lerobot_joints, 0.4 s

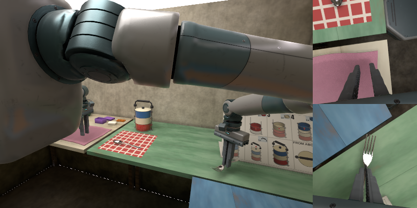R joints 63 78 -86 102 79 -69 68, 479 -544 43, 0 0 -100, 67 74 0, 6. L joints 73 52 -94 117 -108 80 -24, 506 264 63, 0 0 -100, -100 2 0, 25. Torso joints 745. Base. Camera -157 -401 437, 93 28 -22, 29 -96 2
{"right_j1.pos": 62.6, "right_j2.pos": 77.6, "right_j3.pos": -85.6, "right_j4.pos": 101.7, "right_j5.pos": 78.9, "right_j6.pos": -69.2, "right_j7.pos": 68.4, "right_grip.pos": 5, "left_j1.pos": 72.7, "left_j2.pos": 51.7, "left_j3.pos": -93.7, "left_j4.pos": 116.9, "left_j5.pos": -107.8, "left_j6.pos": 79.7, "left_j7.pos": -24.2, "left_grip.pos": 20, "t1.pos": 745.1, "forward.pos": 0.0, "left.pos": 0.0, "turn_left.pos": 0.0}

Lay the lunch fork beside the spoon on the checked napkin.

{"right_j1.pos": 63.9, "right_j2.pos": 71.1, "right_j3.pos": -85.7, "right_j4.pos": 108.5, "right_j5.pos": 74.9, "right_j6.pos": -73.3, "right_j7.pos": 60.8, "right_grip.pos": 0, "left_j1.pos": 72.6, "left_j2.pos": 51.7, "left_j3.pos": -93.8, "left_j4.pos": 116.9, "left_j5.pos": -107.8, "left_j6.pos": 79.6, "left_j7.pos": -24.2, "left_grip.pos": 20, "t1.pos": 745.4, "forward.pos": 0.2, "left.pos": 0.1, "turn_left.pos": 0.0}
